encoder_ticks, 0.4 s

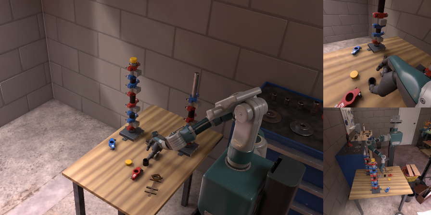R joints 83 62 -116 112 19 -57 143, 563 -244 76, 37 33 -87, 67 -74 0, 31, tips 15 15 124, 15 79 126, 6 43 74, -10 40 66, -21 39 60. Torso joints 648. Base. Camera -185 825 1248, 45 -69 -57, -81 -58 6
2991,2748,724,3320,2259,1401,3675,31,15,15,124,15,79,126,6,43,74,-10,40,66,-21,39,60,648,0,0,2048

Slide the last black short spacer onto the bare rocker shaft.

2920,2707,728,3249,2190,1451,3717,31,15,15,124,15,79,126,6,44,74,-10,40,66,-21,39,60,648,0,0,2048
